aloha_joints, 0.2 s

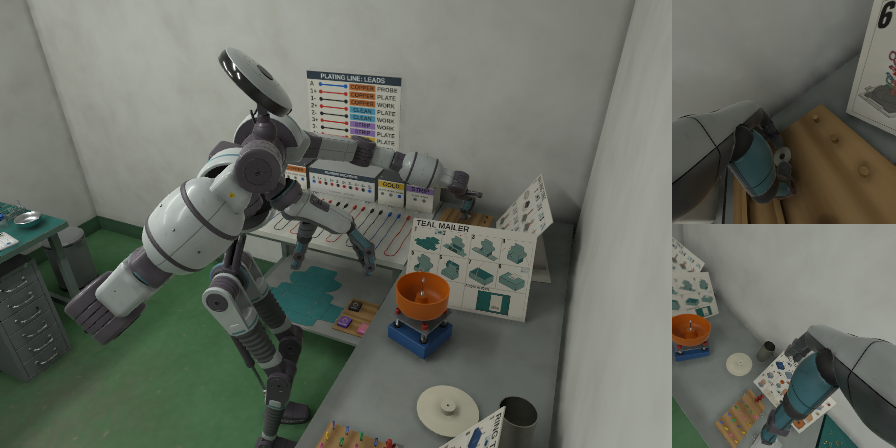R joints 123 111 -63 123 100 -92 14, 347 -580 574, 1 0 -100, 100 0 1, 119, tips 21 -14 152, 30 130 154, 6 130 155. L joints 75 49 -73 56 37 -65 86, 825 635 7, 0 1 -100, -42 -91 -1, 14, tips 24 -33 133, 26 -81 135, 9 -54 93. Torso joints 524. Base. Camera 460 -1360 1127, -11 86 -51, 99 11 -3
[1.306, 0.849, -1.267, 0.978, 0.653, -1.139, 1.501, 0.12, 0.024, -0.033, 0.133, 0.026, -0.081, 0.135, 0.009, -0.054, 0.093, 2.148, 1.937, -1.100, 2.139, 1.751, -1.612, 0.236, 1.00, 0.021, -0.014, 0.152, 0.030, 0.130, 0.154, 0.006, 0.130, 0.155, 0.524, 0.000, 0.000, 0.000]

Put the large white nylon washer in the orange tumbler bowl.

[1.308, 0.849, -1.265, 0.979, 0.656, -1.143, 1.495, 0.09, 0.024, -0.035, 0.133, 0.026, -0.078, 0.134, 0.009, -0.054, 0.090, 2.148, 1.936, -1.099, 2.138, 1.751, -1.613, 0.237, 1.00, 0.021, -0.014, 0.152, 0.030, 0.130, 0.154, 0.006, 0.130, 0.155, 0.524, 0.000, 0.000, 0.000]
